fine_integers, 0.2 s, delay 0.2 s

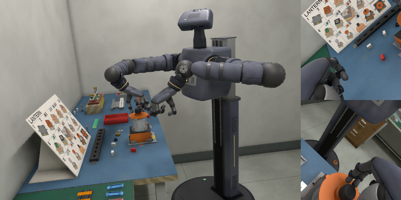R 462 32 164, 0 0 -100, -99 17 0, 39, tips 14 20 124, 24 74 126, 6 73 125, -10 40 66, -21 39 59. L 449 290 191, 0 0 -100, -91 42 0, 30, tips 16 -16 107, 16 -78 107, 6 -44 74, -10 -41 66, -21 -39 60. Base. Camera 904 1241 555, -38 -89 -26, -91 41 -9
46167,3213,16400,20240,-24017,-50,3875,1443,1986,12409,2358,7386,12580,580,7336,12466,-971,4020,6584,-2106,3937,5933,44942,29050,19132,16947,-26420,-2,2984,1598,-1610,10684,1598,-7818,10736,616,-4372,7387,-992,-4062,6562,-2102,-3893,5960,0,0,0

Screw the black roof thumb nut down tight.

46256,3352,16385,20231,-24030,-4,2434,1510,2859,12432,2364,6925,12543,641,6713,12497,-979,4015,6534,-2150,3934,5890,44931,29058,19121,16946,-26417,-1,2937,1567,-1531,10672,1575,-7836,10714,618,-4360,7321,-1005,-4082,6470,-2068,-3896,5979,1,5,2
